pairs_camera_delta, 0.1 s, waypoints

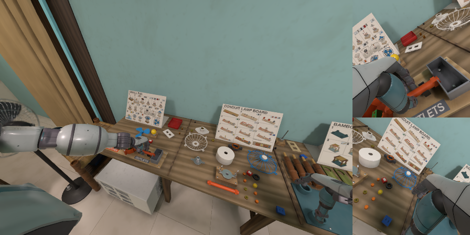R 557 337 492, -2 84 54, 34 -50 80, 119, tips 21 -14 152, 30 130 154, 6 130 154. L -234 245 860, 1 80 60, -35 57 -75, 14, tips 21 -40 153, 33 -75 154, 9 -75 154. Base. Camera 1553, 0 -80 -60

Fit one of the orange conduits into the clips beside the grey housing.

R: position x=+0 y=-1 z=+0 rotation rx=+0.3 ry=+0.1 rz=-0.1 thumb thumb_x=+0 thumb_y=+0 thumb_z=+0 index index_x=+0 index_y=+0 index_z=+0 middle middle_x=+0 middle_y=+0 middle_z=+0 | L: position x=+0 y=+5 z=+4 rotation rx=+0.2 ry=-0.5 rz=+0.0 grip=+2 thumb thumb_x=+0 thumb_y=+1 thumb_z=+0 index index_x=+0 index_y=-1 index_z=+0 middle middle_x=+0 middle_y=-1 middle_z=+0 | base forward=+0 left=+0 turn_left=+0.0
